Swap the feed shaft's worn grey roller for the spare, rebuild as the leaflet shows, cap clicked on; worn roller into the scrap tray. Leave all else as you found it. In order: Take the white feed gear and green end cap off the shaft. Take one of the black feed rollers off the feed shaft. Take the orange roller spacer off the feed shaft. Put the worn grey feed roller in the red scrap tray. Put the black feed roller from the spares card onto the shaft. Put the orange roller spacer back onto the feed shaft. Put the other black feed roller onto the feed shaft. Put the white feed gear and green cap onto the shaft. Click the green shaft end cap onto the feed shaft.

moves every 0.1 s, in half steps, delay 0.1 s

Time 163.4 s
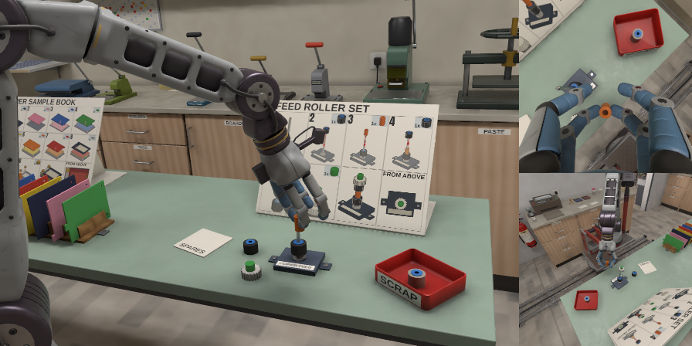C521 R514597456533594514539500408035t519474646i518526646m482513646r482486646e413506411

R502474589499480502500
R500490588502482501500
R500504571502486501500
R501510548502490501500
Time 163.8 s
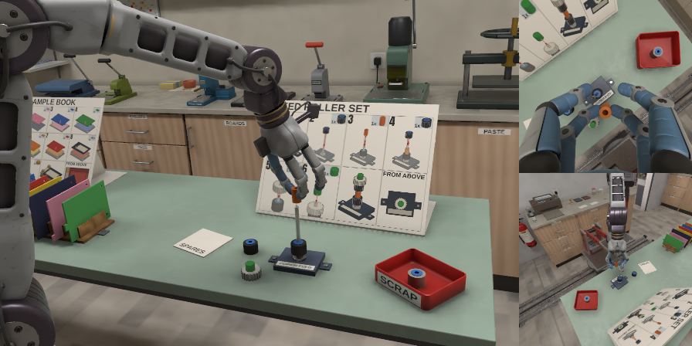C521 R514592473530594518551500414035t519474646i518526646m482513646r482486646e416507415

R500518528500494500500
R499522515
R500518506
hold
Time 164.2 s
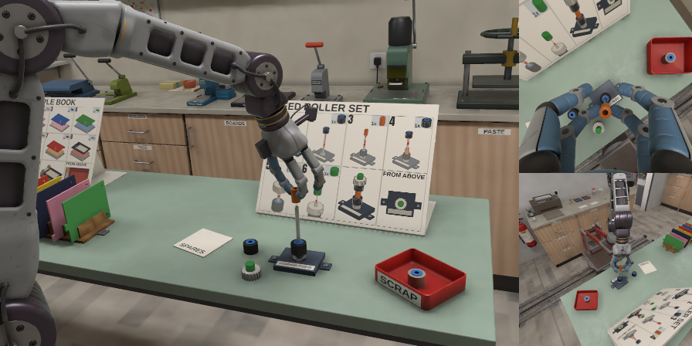C521 R514596478530594518554500416035t519474646i518526646m482513646r482486646e419508418

hold
hold
R500506500
R501514498
R501524498
